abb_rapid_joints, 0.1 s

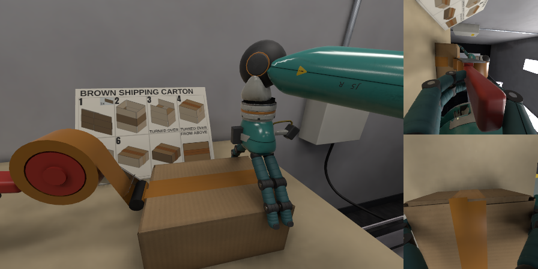R joints 66 34 -51 89 -116 101 50, 480 -104 84, 0 -2 -100, -99 -16 0, 126, tips 0 -100 127, 12 100 130, -12 100 130. L joints 49 82 -93 80 32 81 -147, 393 329 150, 30 -95 10, -3 9 100, 16, tips 0 19 146, 12 -14 146, -12 -15 144. Torso joints 483. Base. Head 0 20. Camera 201 0 300, 94 0 -34, 0 -100 0
T_ROB_R: MoveAbsJ [65.6,33.5,-50.9,88.7,-115.7,100.9,49.8], vmax, fine, tool0;
T_ROB_R: g_MoveTo 126.1;
T_ROB_R: Set_thumb [0.0,-99.8,127.3];
T_ROB_R: Set_index [11.5,100.2,130.1];
T_ROB_R: Set_middle [-11.5,100.5,129.8];
T_ROB_L: MoveAbsJ [49.2,81.8,-93.3,80.2,31.5,81.2,-146.6], vmax, fine, tool0;
T_ROB_L: g_MoveTo 16.1;
T_ROB_L: Set_thumb [0.0,18.8,145.8];
T_ROB_L: Set_index [11.5,-14.2,145.6];
T_ROB_L: Set_middle [-11.5,-14.5,144.3];
Set_torso [483.4];
Set_base [0.0,0.0,0.0];
Set_head [-0.1,20.1];

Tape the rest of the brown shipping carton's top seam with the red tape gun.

T_ROB_R: MoveAbsJ [65.5,33.4,-51.0,88.9,-116.0,100.5,49.9], vmax, fine, tool0;
T_ROB_R: Set_thumb [0.0,-96.3,130.1];
T_ROB_R: Set_index [11.5,97.7,132.3];
T_ROB_R: Set_middle [-11.5,99.3,130.9];
T_ROB_L: MoveAbsJ [49.3,81.3,-93.0,80.9,31.8,80.7,-146.8], vmax, fine, tool0;
T_ROB_L: g_MoveTo 0.9;
T_ROB_L: Set_thumb [0.0,-7.2,132.7];
T_ROB_L: Set_index [11.5,2.8,139.6];
T_ROB_L: Set_middle [-11.5,2.1,137.6];
